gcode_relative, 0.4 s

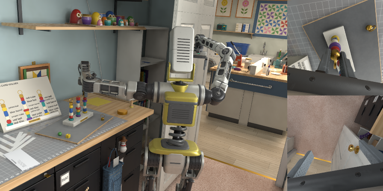R 471 -172 394, 0 0 -100, 0 100 0, 110. L 329 608 170, 0 0 -100, -78 -62 0, 22. Base. Camera -1425 215 719, 96 -1 -29, 1 -100 7

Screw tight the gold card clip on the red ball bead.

T2 G91 G1 X-0.1 Y0.5 Z-0.1 A0.0 B0.0 C-47.7 S17.1
